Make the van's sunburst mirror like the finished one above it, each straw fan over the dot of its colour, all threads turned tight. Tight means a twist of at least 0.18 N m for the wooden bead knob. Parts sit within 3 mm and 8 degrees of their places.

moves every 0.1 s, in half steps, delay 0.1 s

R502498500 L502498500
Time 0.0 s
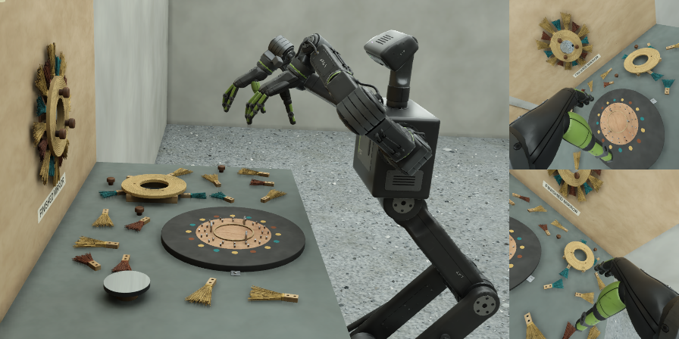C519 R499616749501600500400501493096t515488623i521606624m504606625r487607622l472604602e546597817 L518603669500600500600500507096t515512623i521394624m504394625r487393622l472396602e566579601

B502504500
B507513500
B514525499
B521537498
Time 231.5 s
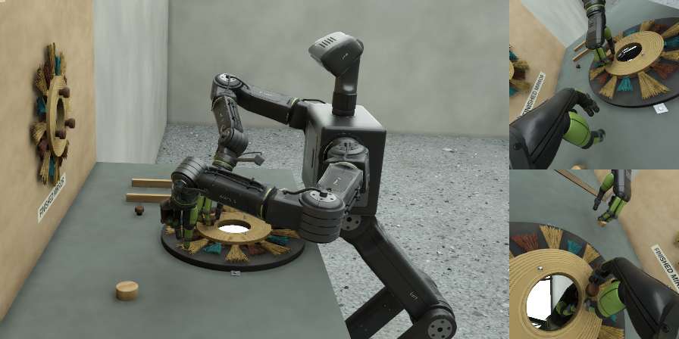C519 R481673657500600501456501410033t514523624i524571626m506571626r490540563l478540557e485599751 L468662598500600501533501405034t515478625i524429625m506429625r490460566l479461560e541620543

R500498502498442500500
R498496502500444500500r500500502e497518506
R498498502500442500500e491564511
R502498502498438500500l501499501e487592504
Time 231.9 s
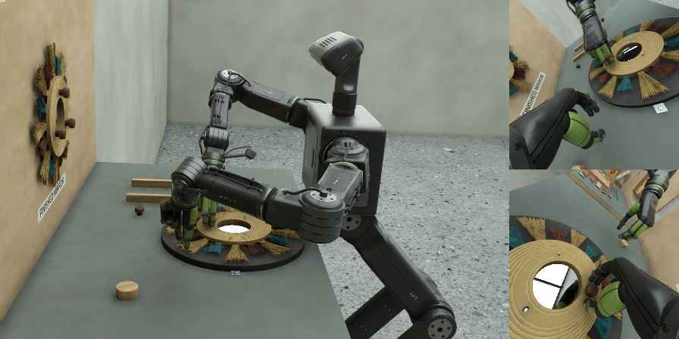C519 R481673657500600501497501400034t515522625i524571626m506571625r490540566l478540559e484603753 L469662598500600501533501405034t515478625i524429625m506429625r490460566l479461560e541620543

R502498502498436500500
R502498502500428500500
R502500500502412502500
R502500500500398502500
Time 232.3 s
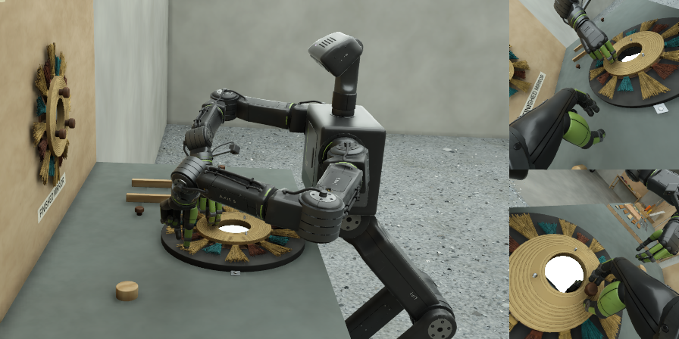C519 R481673657501600500547500411034t515522625i524571626m506571625r490540566l479539559e481617748 L468662598500600501532501405034t515478625i524429625m506429625r490460566l479461560e541620543

R500500500500388500500e485524403
R500500500500384500500
R502498500500382502500e495494384
R504500501502386502500
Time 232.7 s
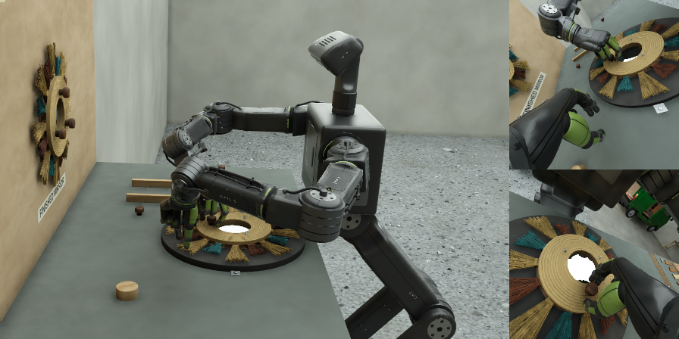C519 R481673657501600499597499474034t515522625i524571626m506571625r490540566l479539559e479621726 L468662598500600501533501405034t515478625i524429625m506429625r490460566l479461560e541620543

R502496502502406502500
R500496502502432502500
R499500504502464502500e506492469
hold
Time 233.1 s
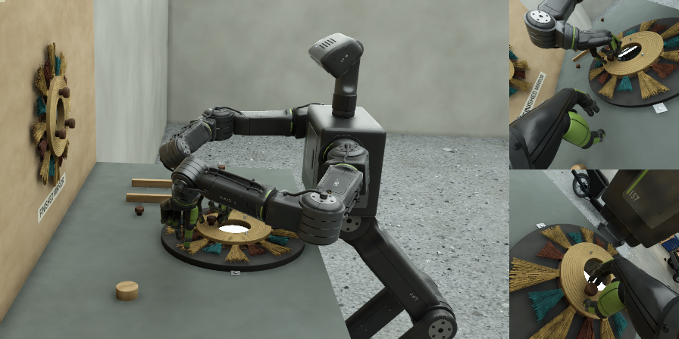C519 R481673656501600499594499535034t515522625i524571626m506571625r490540566l479539559e480620714 L469662598500600501533501405034t515478625i524429625m506429625r490460566l479461560e541620543

hold
hold
hold
R502496500500504502500t500503500i500496500m500497500
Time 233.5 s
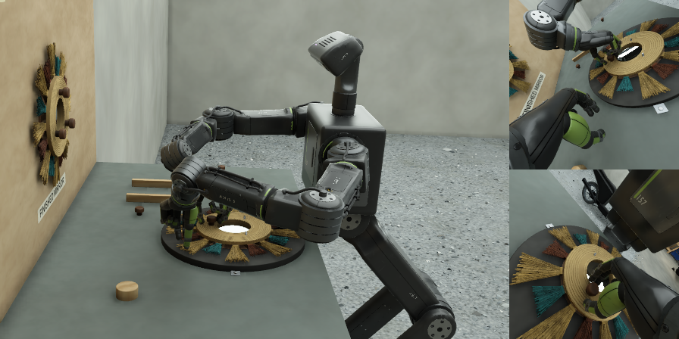C519 R481673657501600500593499537034t515522625i524571626m506571625r490540566l479539559e480619713 L468662598500600501532501405034t515478625i524429625m506429625r490460566l479461560e541620543

R502496502500512502500t500510500i500490500m500490500
R502496502500526500500t500506499i500496499m500497499r500500499
R501498504498544500500t501510497i499495498m500496498r500500497l500500498
R499500504498570500500t502513496i498493497m500495497e493506556
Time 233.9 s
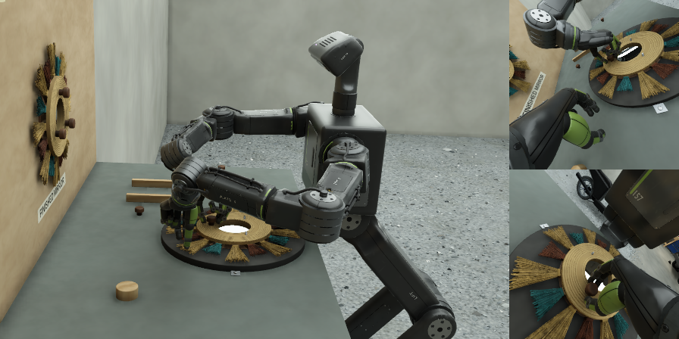C519 R481673656500600500597500523023t515528624i524567626m506567625r490540566l479539559e480620718 L469662598500600501533501405034t515478625i524429625m506429625r490460566l479461560e541620543

R499500504500594500500r500500497l501500497
R501498504500604500500t502512497i499491498m500494498r500500497e499500597
R501498504498606500500t502512497m500493498r500500497l501501497
R502498502498606500500r500500497e510486594
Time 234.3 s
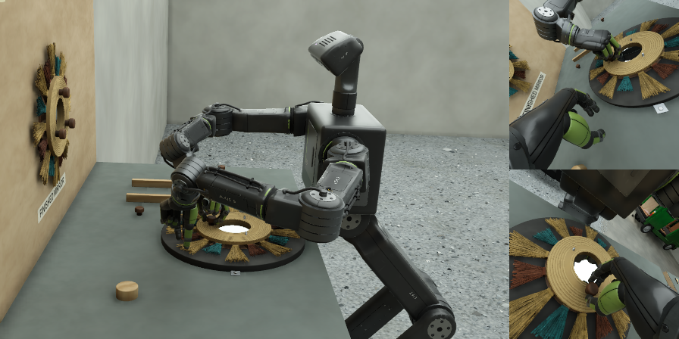C519 R481673657500600501590500456020t515531623i524566625m506566624r490540562l479539556e479620737 L468662598500600501532501405034t515478625i524429625m506429625r490460566l479461560e541620543

R502498502498604500500t502513496r500500497l500500498
R504498503498594500500r500500497l500500498
R504498503498584500500e516446550
R502500502500578500500t502512497i498493498m500495498r500501498l500501498
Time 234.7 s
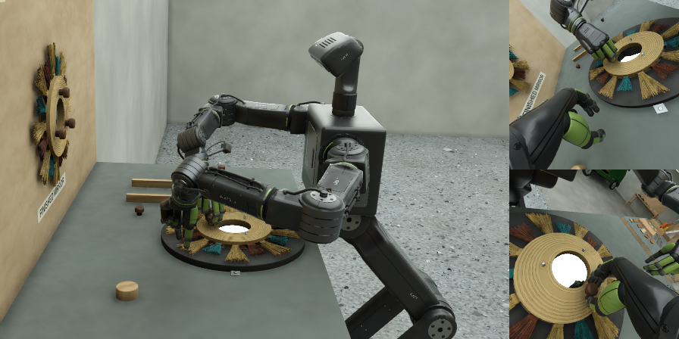C519 R481673657500600500538500407020t514530623i524566625m506565624r490540559l479540553e483613752 L469662598500600501533501405034t515478625i524429625m506429625r490460566l479461560e541620543

R502500500500570500500t502508498i499495499m500497499e511430508
R504500501498564500500t502510498i499494499m500496499
R504500503498560500500t502512496i499493498r499501499l500501499e504482499
R504500501500564500500t502514496i498492498m499495498e495534505
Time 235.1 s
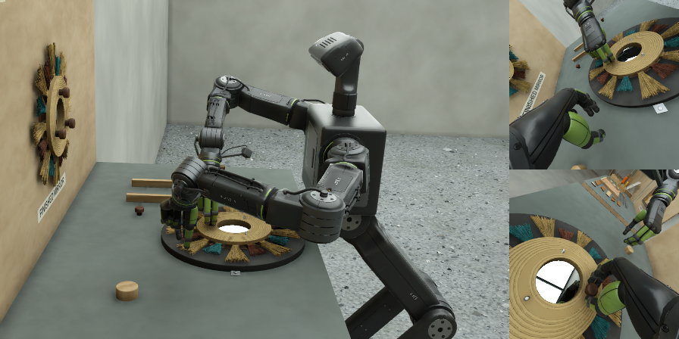C519 R481673657500600500489500401020t514530624i524565625m506565624r491540557l479541552e485601753 L469662598500600501533501405034t515478625i524429625m506429625r490460566l479461560e541620543

R504500501500572500500t503514496m499494498r500501499e490570503
R502500500498576500500i499493498r500502499e487588490
R502498500498572500500t504514496e486574472
R502498500500562500500
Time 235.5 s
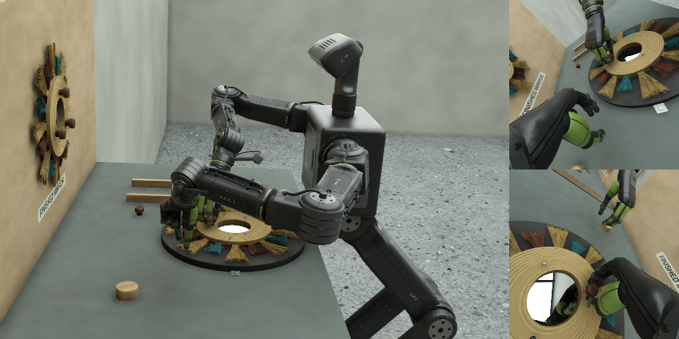C519 R482673657500600500441500419020t513530623i524565625m505565624r490542556l478541551e482616752 L469662598500600501532501405034t515478625i524429625m506429625r490460566l479461560e541621543

R502500498500538500500t504515496i498492498m500493498
hold
R502498500
hold
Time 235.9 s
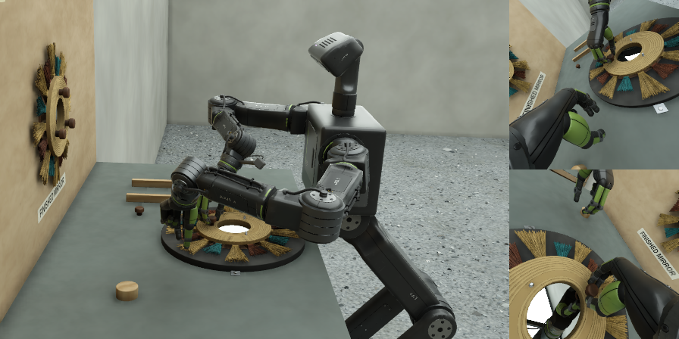C519 R482673657500600499424500434020t513529624i523564625m505564625r490543556l478541551e481618748 L468662598500600501532501405034t515478625i524429625m506429625r490460566l479461560e541621543

R502500500500502500500t505520494i499491498m500492497
R502500500500512500500t506529488i498486495m500488494
R502500500502524498500t506531488i498485495m500487494
R502500500502528498500i498484495m500486494
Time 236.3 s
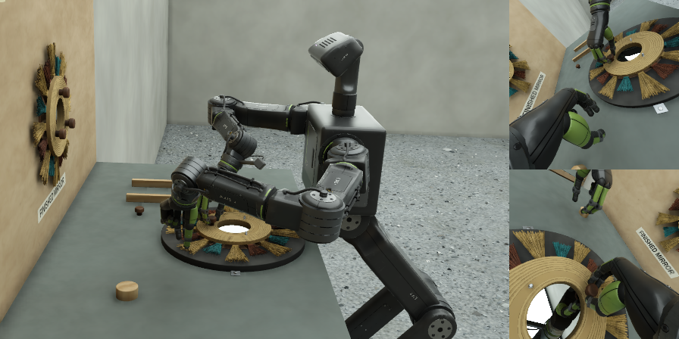C519 R482673657500600499421499439019t514530624i524564625m505563624r490543556l478541551e481618746 L469662598500600501533501405034t515478625i524429625m506429625r490460566l479461560e541621543

R502500500500528500500t506531487
R502500500500528500500
R502500500500530500500
R502500500500530500500
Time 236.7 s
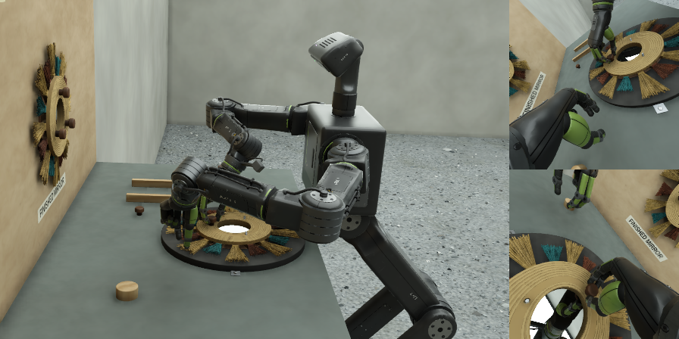C519 R482673657500600499410500456018t513530624i524564625m506563625r490543556l478541551e480619740 L469662598500600501533501405034t515478625i524429625m506429625r490460566l479461560e541621543

R502500500500528498500
R502500498502528498500
R502500498502530498500t508531487
R502500500500530500500
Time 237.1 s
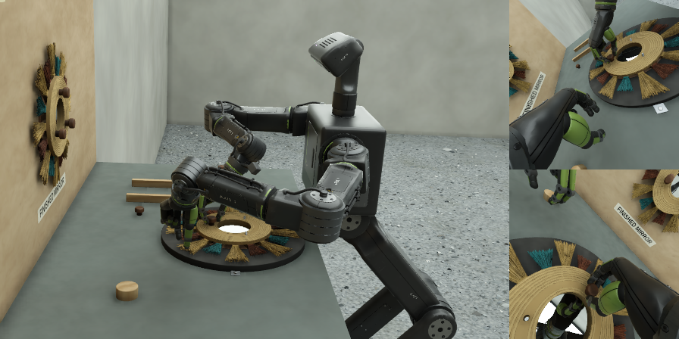C519 R482673657500600500403500476018t512530624i524563625m506564625r490543556l478541551e479621734 L468662598500600501533501405034t515478625i524429625m506429625r490460566l479461560e541621543

R502500500500530500500e498500469
R502500498500528498500e498484467
R502500498500528498500e498474466
R502500500502530498500e500472466
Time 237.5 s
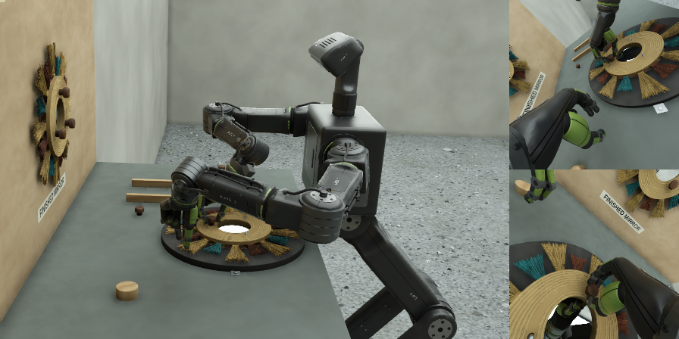C519 R482673657500600499400500497018t511530624i524563625m506564625r490543556l478541551e479618728 L469662598500600501532501405034t515478625i524429625m506429625r490460566l479461560e541621543

R502500500502530500500t511531487m500485493e500472466
R502500500500530500500e502472468
R502500500500528498500e504470470
R502500500500522498500
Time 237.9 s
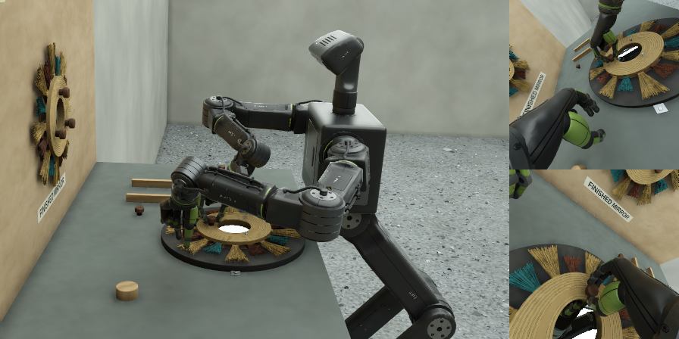C519 R482673657500600499402500518018t511530624i525563625m507564625r490543556l478541551e479611722 L468662598500600501533501405034t515478625i524429625m506429625r490460566l479461560e541620543

R502500498500516498500t513531487m498484493e502490482
R502500500500512498500
R502500500502510498500
R502500498502510500500t514532486m500485493
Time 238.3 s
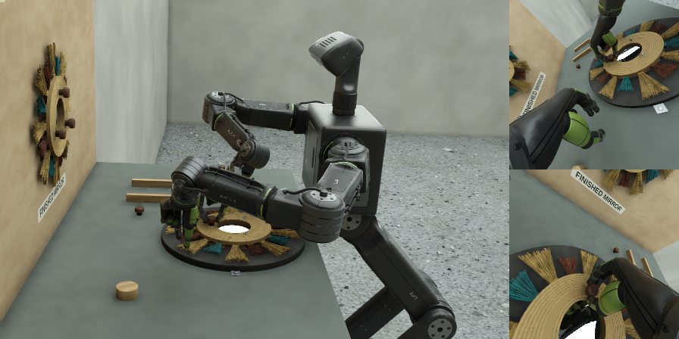C519 R482673657500600500404500528017t511531623i525563625m505563624r490543556l478541551e480610719 L469662598500600501533501405034t515478625i524429625m506429625r490460566l479461560e541620543

R502500498500512500500
R502500500500512498500
R502500500500512498500t515531486i496485494
R502500498500512498500
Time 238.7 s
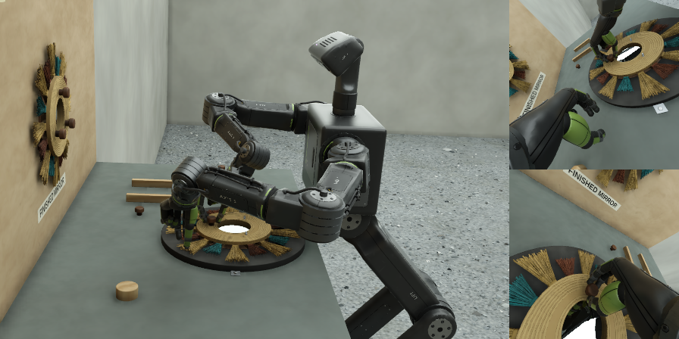C519 R482673657500600500406500534017t511531623i525563625m505563624r490543556l478541551e480610718 L469662598500600501532501405034t515478625i524429625m506429625r490460566l479461560e541620543

R502500498500510498500e501500490
R502500500500510498500
R502500500500512500500
hold
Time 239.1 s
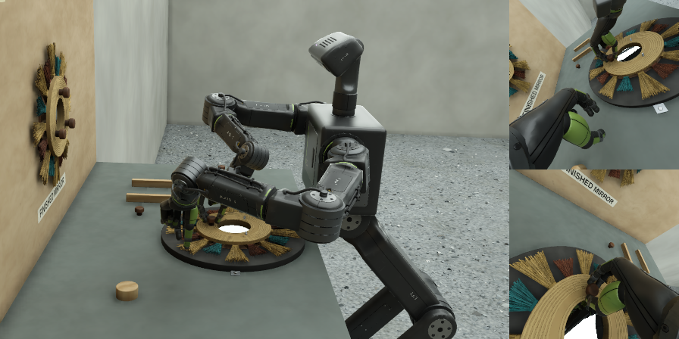C519 R482673656500600499409500540018t514531623i524563625m505564625r490543556l478541551e480610716 L469662598500600501533501405034t515478625i524429625m506429625r490460566l479461560e541620543

R502498502500498500500
hold
hold
hold
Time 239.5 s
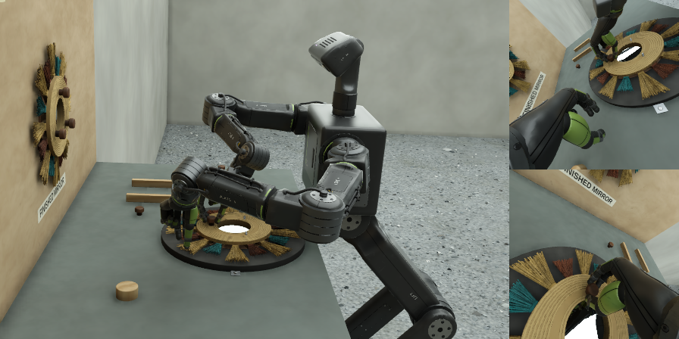C519 R482673657499600499408500540018t515531623i524563625m505564625r490543556l478541551e480610717 L469662598500600501533501405034t515478625i524429625m506429625r490460566l479461560e541620543

hold
R500498500500504498500t510530487i497484494e501496496
R500498502500506498500e503488490
R502498502500506500500e503490490
R502498500500506500500
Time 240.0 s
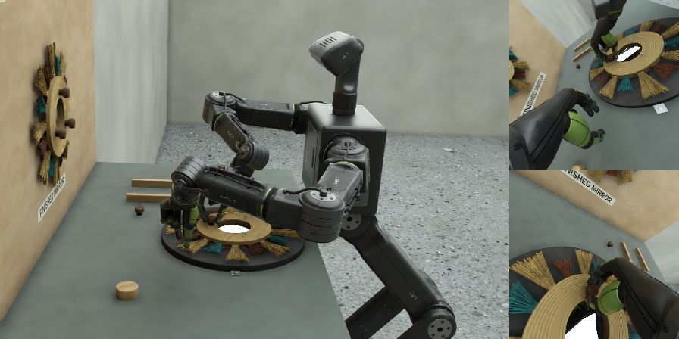C519 R482673657499600499409500542018t515531624i525563625m505564625r490543556l478541551e480608716 L469662598500600501532501405034t515478625i524429625m506429625r490460566l479461560e541620543

hold
hold
hold
R502498502502510498500t504529488e499520494
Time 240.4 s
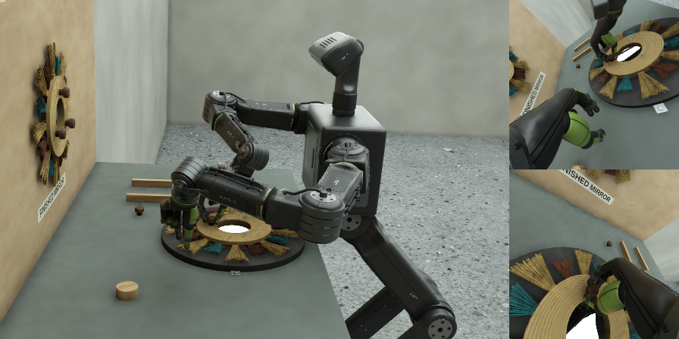C519 R481673656499600498410500543012t526535622i524562625m505564624r490543556l478541551e480608716 L468662598500600501533501405034t515478625i524429625m506429625r490460566l479461560e541620543

R504498503502518498500t496523491m501483492e500534488
R510498503500516498500t490512495i498489496m501488495
R514500502500510498500t490508497i498488496m500488495
Ri498487496m500487495
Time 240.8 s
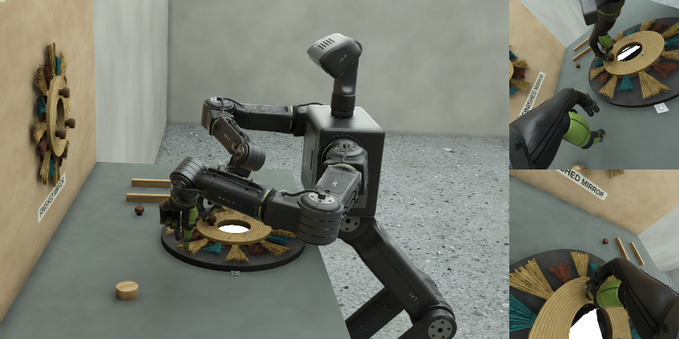C519 R480673656499600499415499553000t528553616i522558624m505561624r490543556l478541551e480612714 L468662598500600501532501405034t515478625i524429625m506429625r490460566l479461560e541621543

R514500502500502498500t491508496
R514500502500500498500t491509496i499486495m500485494
Rt491510496i499485495
hold
R514496500t491511495m499484493
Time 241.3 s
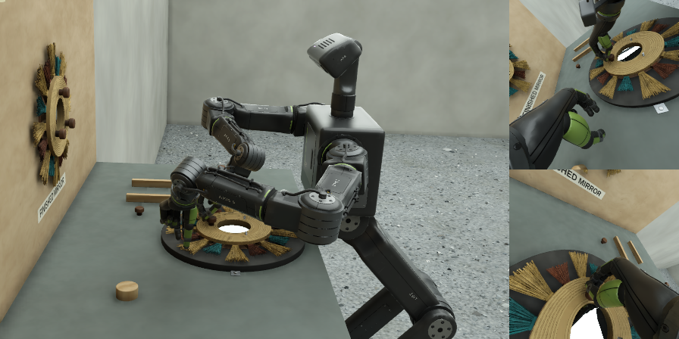C519 R480672657498600499416499554000t529553617i524558625m507560625r490543556l478541551e480612714 L468662598500600501532501405034t515478625i524429625m506429625r490460566l479461560e541621543

R514490500t491512494i497484494
R514482500m498483493
R514476500i496483493
R512476500t492513493m498483492
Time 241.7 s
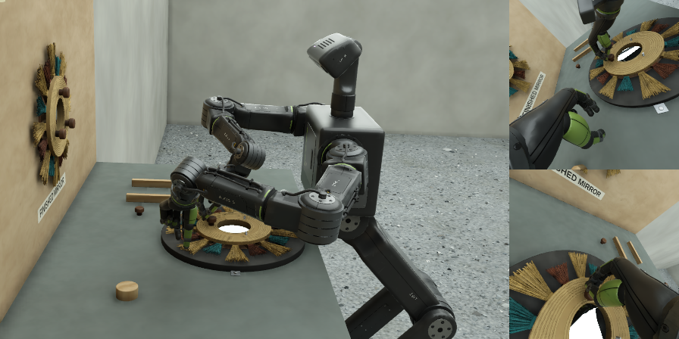C519 R480670657499600499415499553000t527553618i525558626m506559625r490543556l478541551e480611714 L468662598500600501532501405034t515478625i524429625m506429625r490460566l479461560e542621543

R508480497t493513493i496482493m500484492
R504486499
Rt494514493i498481493m500498500
Rt490490506i501494499m501507507r500497510l501498509
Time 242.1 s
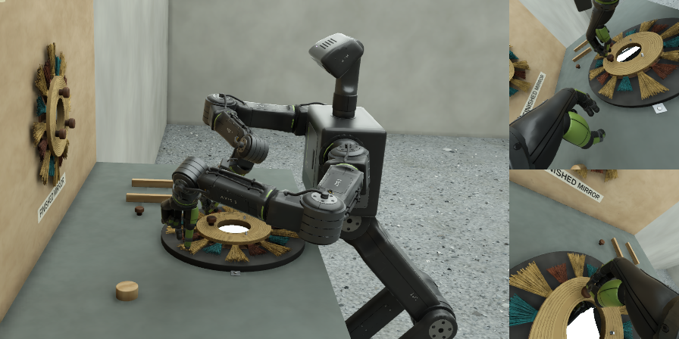C519 R482667656499600499415500553000t525553618i523558626m505543618r490543556l478541551e481610714 L469662598500600501533501405034t515478625i524429625m506429625r490460566l479461560e541621543

Ri501493499
Rt490492505i499492499
Rt495498501i498495499r500501501l500500501
Rm500501500r500501499l500500498
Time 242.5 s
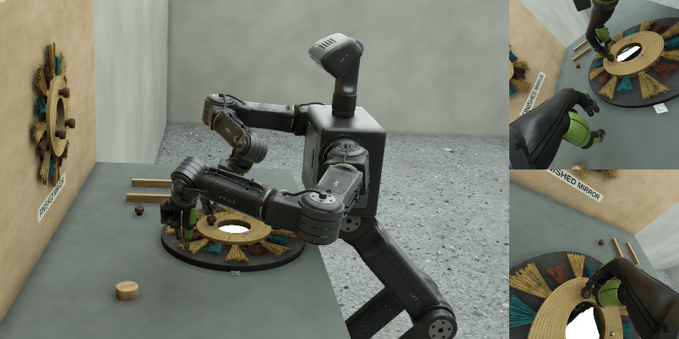C519 R481667656500600499415500553000t517543624i525553626m506549624r490540566l479539560e480610714 L468662598500600501533501405034t515478625i524429625m506429625r490460566l479461560e541621543

R504498503500498502500t498494500i500506500m500508501l500500499 L502498502
R504500503t498484501i501513501m501518502r500500501
R504510503t499482501i501517500m500522502l500500501
R502518502t499483500i499514499m500516500l500500501
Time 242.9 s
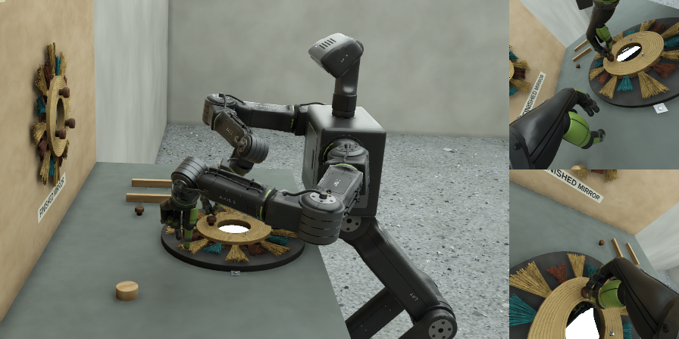C519 R482667656499600499415499552012t515534625i524561626m506561626r490540565l479539559e480610714 L468662598500600501533501405034t515478625i524429625m506429625r490460566l479461560e541621543

R502520502i499508499
R502518502
R502512502
R502506502
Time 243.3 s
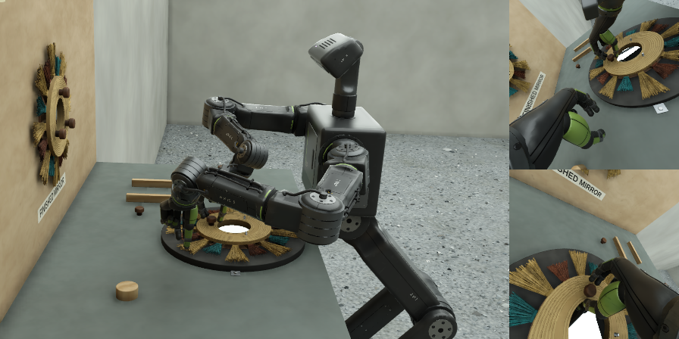C519 R482672657499600499415500552036t515521624i524572625m506572625r490540566l479539559e480613714 L468662598500600501533501405034t515478625i524429625m506429625r490460566l479461560e541621543

hold
hold
Rt500501500i500499500m500499500
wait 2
R500498502500498500500
R500500500500494498500
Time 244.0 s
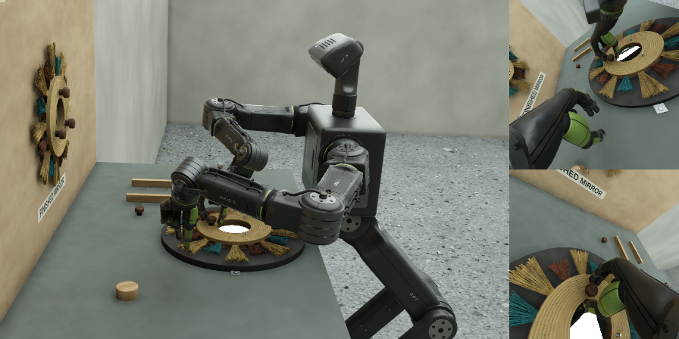C519 R482673656499600499415500552034t515522624i524571625m506572625r490540566l479539559e480613714 L468662598500600501533501405034t515478625i524429625m506429625r490460566l479461560e541621543

R500500502501484496500e501484504
R502500502500472498500e503464510
R501500504500448500500
R501500504500422500500e496472562
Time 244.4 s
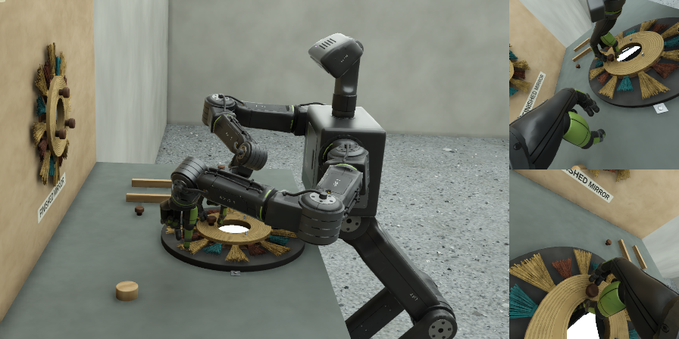C519 R482673656501600500407501537034t515522624i524571625m506572625r490540566l479539559e480608718 L468662598500600501533501405034t515478625i524429625m506429625r490460566l479461560e541621543

R501498504500406500500e495490584
R501498504500402500500
R501500504500412500500
R502500502500430502500e507496568
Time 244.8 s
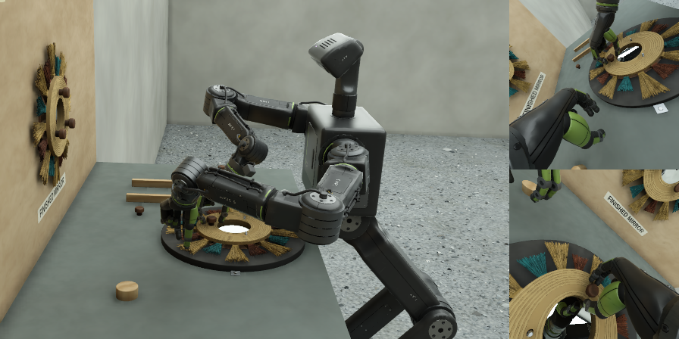C519 R482673657501600500407501464034t515522624i524571625m506572625r490540566l479539559e480606737 L468662599500600501532501405034t515478625i524429625m506429625r490460566l479461560e541621543

R502498502498458502500
R502498502498484500500
hold
R502498502500500500500
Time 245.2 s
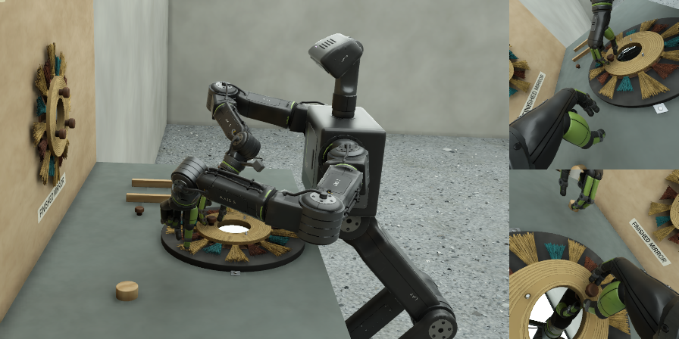C519 R482673657500600500415500447034t515522624i524571625m506572625r490540566l479539559e481606742 L469662598500600501533501405034t515478625i524429625m506429625r490460566l479461560e541621543

Rt500502500i500497500m500498500
Rt500505500i500495500m500495500
Ri500495500
Rt500505500i500494500m500495500
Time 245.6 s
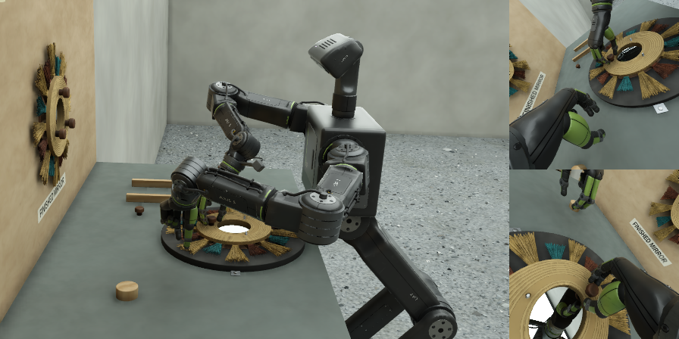C519 R482673657500600500415500447027t515526624i524567626m506568625r490540566l479539559e481606742 L468662598500600501533501405034t515478625i524429625m506429625r490460566l479461560e541621543

Rt500504500i500494500m500495500
Rt500504500i500499500m500495500
Rt500503499i500497499m500499499
Rt501515495i499491497m500494497r500500498l500500499
Rt502524492i498487496m500490495r500500497l501500497
Rt502522493
